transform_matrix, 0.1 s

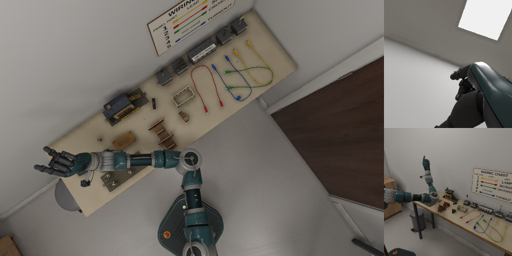R 652 -200 502, 87 9 49, -49 23 84, 72, tips 15 -12 123, 15 106 124, 6 44 74, -10 40 66, -21 39 60. Base. Camera 276 -451 1277, 6 -9 -99, -84 -54 0
matrix: 0.037 -0.494 0.869 0.652 0.970 0.227 0.088 -0.200 -0.241 0.839 0.487 0.502; gripper: 0.072; thumb: 0.015 -0.012 0.123; index: 0.015 0.106 0.124; middle: 0.006 0.044 0.074; ring: -0.010 0.040 0.066; little: -0.021 0.039 0.060
base: 0.000 0.000 0.000

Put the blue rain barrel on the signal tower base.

matrix: 0.032 -0.260 0.965 0.679 0.879 0.467 0.097 -0.246 -0.476 0.845 0.243 0.435; index: 0.016 0.106 0.124
